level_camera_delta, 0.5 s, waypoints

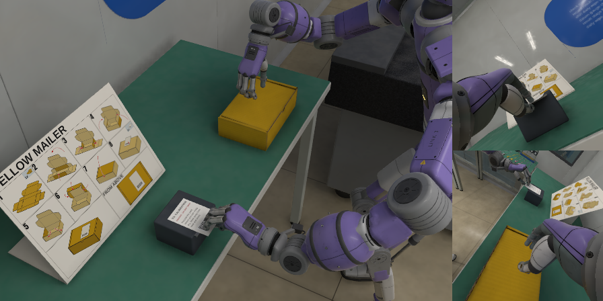R 89 876 1186, 15 99 6, -55 13 -82, 40, tips 15 19 125, 21 75 125, 4 74 125, -12 75 122. L -35 939 741, -73 57 38, 51 82 -27, 2, tips 15 -36 124, 21 -53 125, 4 -53 125, -13 -50 122. Base. Camera 1821, 0 69 72, 100 1 0

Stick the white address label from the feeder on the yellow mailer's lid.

R500500500500500500499t500500500i500500500m500500500r500500500 L496435502500500500498t501488497i499507498m501506498r501503498 B500500500
